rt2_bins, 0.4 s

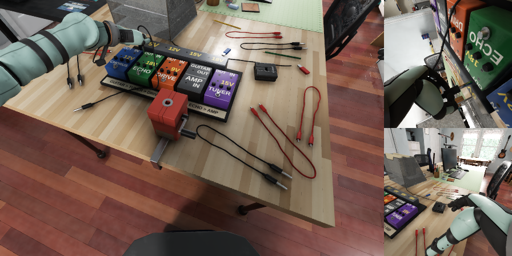R 441 -373 270, 18 62 -76, 96 -27 0, 81, tips 13 -10 103, 18 89 104, 3 90 105. L 782 160 127, 86 -5 -52, 4 100 -2, 3, tips 15 -29 90, 15 -50 92, 5 -38 52. Base. Head -1 44. Camera 193 -2 472, 54 -2 -84, -2 -100 1

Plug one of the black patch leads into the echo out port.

0 128 128 128 128 128 128 0 128 128 128 128 128 128 128 128 128 128 128 123 128 128 128 253 128 128 128 128 128 128 128 128 128 128 128 128 128 128
